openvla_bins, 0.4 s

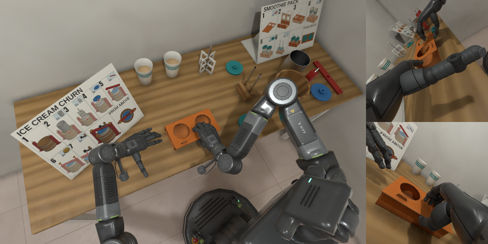R 66 61 941, -27 -1 96, -37 -92 -11, 37, tips 15 20 124, 21 73 126, 4 71 125, -12 74 122, -27 76 109. L -166 123 916, 9 30 95, -81 58 -11, 96, tips 123 -11 37, 24 -128 112, 2 -138 115, -15 -128 112, -38 -122 87. Base. Camera 949, 8 -42 -90

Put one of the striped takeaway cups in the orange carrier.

134 114 85 95 143 121 102 128 128 128 128 128 128 128 128 128 128 128 128 128 128 128 126 124 116 128 128 128 255 128 128 128 128 128 128 129 129 129 128 128 128 128 128 127 128 128 128
